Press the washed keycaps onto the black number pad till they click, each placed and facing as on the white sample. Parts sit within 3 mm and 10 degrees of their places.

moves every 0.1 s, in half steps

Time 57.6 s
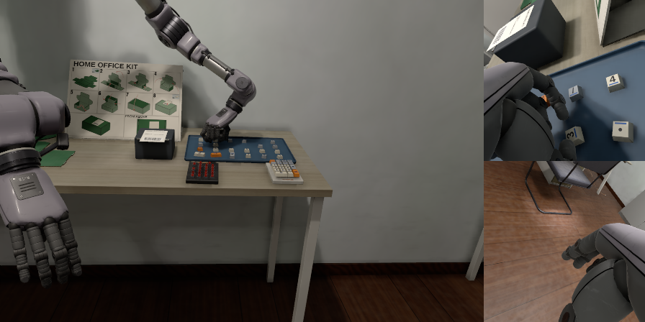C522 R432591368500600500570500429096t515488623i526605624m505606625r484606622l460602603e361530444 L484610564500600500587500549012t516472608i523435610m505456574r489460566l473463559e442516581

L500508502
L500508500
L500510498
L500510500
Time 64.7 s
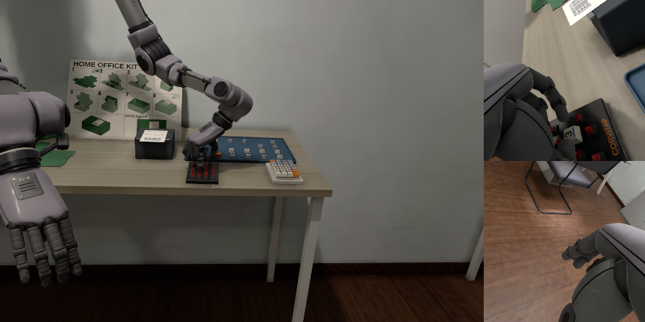C522 R432591368500600500570500429096t515488623i526605624m505606625r484606622l460602603e361530444 L475606506500600500597500525009t515471608i522437609m505456573r489460565l473462558e433534545

Lt500498500i500502500m500500502r500500502
L500498500t500496500i499505500l500501501
Lt500496500
Lt500496500i499505500
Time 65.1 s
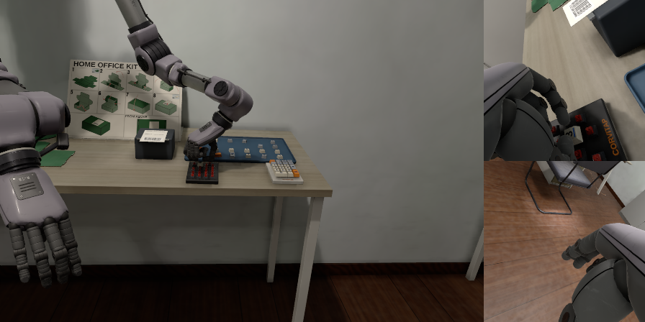C522 R432591368500600500570500429096t515488623i526605624m505606625r484606622l460602603e361530444 L475606506500600500597500525003t515467609i522442610m505456574r489460566l473463559e433534545

Lt500497500i499505500
L500502498t500497500i499505500
L500506498t500497500i499505500
L500510500t500496500i499504500
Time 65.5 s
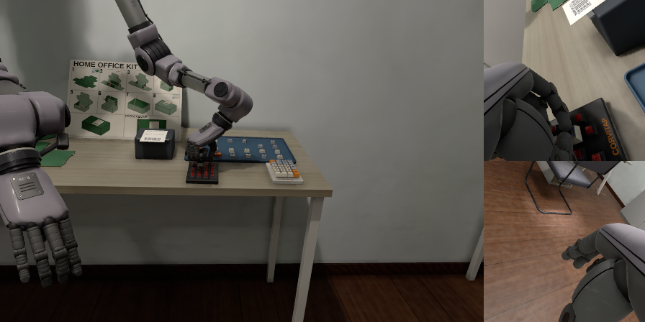C522 R432591368500600500570500429096t515488623i526605624m505606625r484606622l460602603e361530444 L475607506500600501597500525000t515463609i521448610m505456574r489460566l473463559e433534545

L498514500t500496500
L500514500t500496500
L500516498t500496500
L498520499t500499500
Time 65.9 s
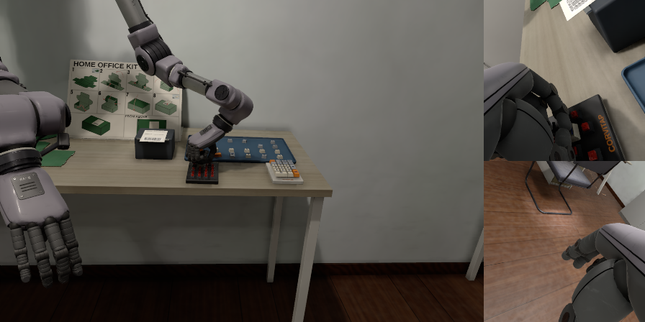C522 R432591368500600500570500429096t515488623i526605624m505606625r484606622l460602603e361530444 L476608506500600501597500525000t515459608i521449609m505456574r489460566l473463559e434534543

L496522499t501498499i500504498m500500499r500500499
Lt501495498i499507497m500500497r500500497l500500498
Lt501492497i499509496
Lm500500497r500500497l500500497
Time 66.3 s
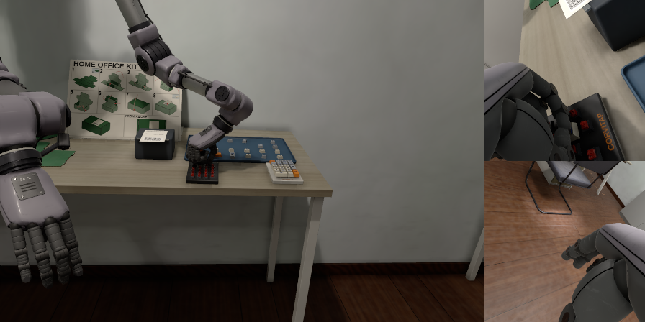C522 R432591368500600500570500429096t515488623i526605624m505606625r484606622l460602603e361530444 L476609506500600501597500525000t516459606i521450607m505456572r489460563l473463558e434534543

Lm500500497r500500497
L494514499l500500498
L494492499t501497499i500503499m500501500r500500499l500499500
L496470501498494500500t500506502i501492502m500500503r500500503l500500502
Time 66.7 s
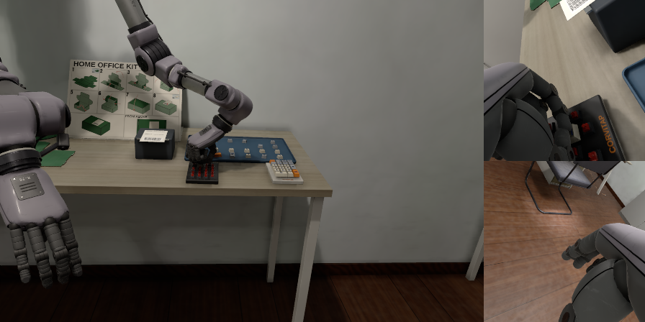C522 R432591368500600500570500429096t515488623i526605624m505606625r484606622l460602603e361530444 L475608506500600501597500525000t515460607i521450608m505457570r489460561l473462556e433534544

L500462510500472500500t500512503i501485502m500500505r500500505l500500504
L503472522500446500500t500512503i501486502
L503486528498432500500t500507501
L501492529498424500500t500503499
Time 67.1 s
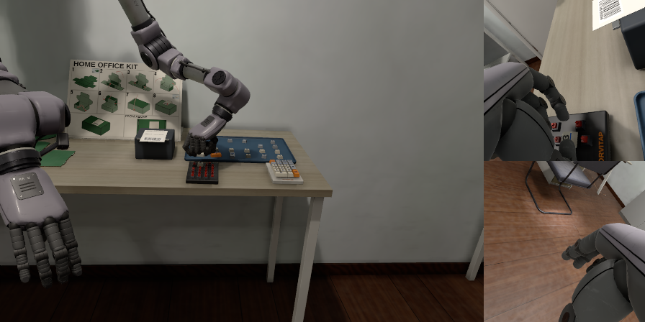C522 R432591368500600500570500429096t515488623i526605624m505606625r484606622l460602603e361530444 L476602510500600501581499559011t515472609i522435610m505456574r489460566l473463560e433532559

L503494528498422500500
L503496528498424500500
L503498528498426500500
L503500528498424500500
